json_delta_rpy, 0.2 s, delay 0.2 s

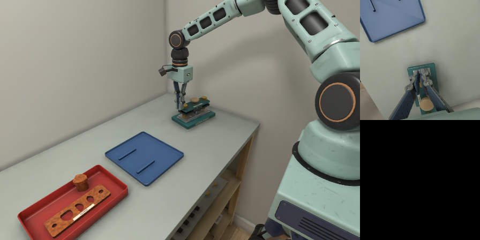R 580 -170 109, -1 0 -100, 99 -12 -1, 5. Base. Camera 98 471 514, 51 -68 -52, -80 -61 1

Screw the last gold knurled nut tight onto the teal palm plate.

{"arm": {"grip": 0.28}}
